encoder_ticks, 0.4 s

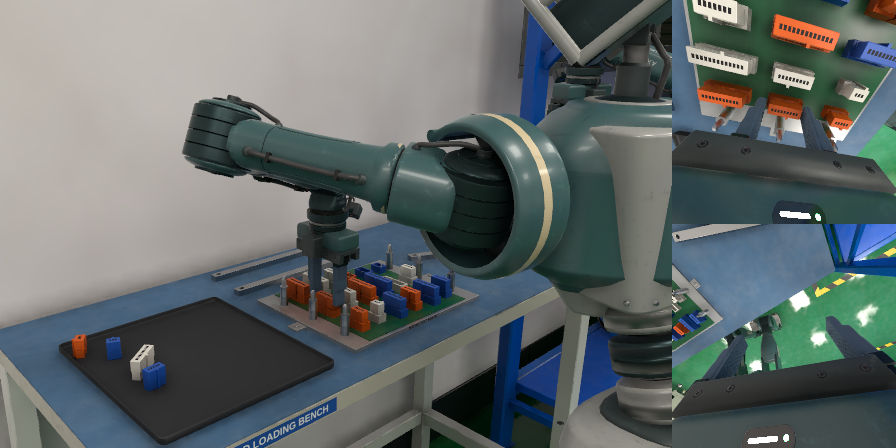R joints 120 74 -92 111 -72 112 -132, 363 -357 272, -1 0 -100, -12 -99 0, 110. L joints 103 40 -117 106 -86 69 -16, 441 172 46, 0 0 -100, -98 -18 0, 49. Torso joints 335. Base. Camera -439 720 483, 81 -52 -29, -54 -84 1
3416,2889,1000,3311,1234,3324,543,110,3218,2503,718,3257,1074,2838,1861,49,335,0,0,2048

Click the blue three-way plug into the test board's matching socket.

3415,2889,1000,3311,1234,3323,543,110,3234,2508,729,3262,1090,2856,1856,58,336,0,0,2048
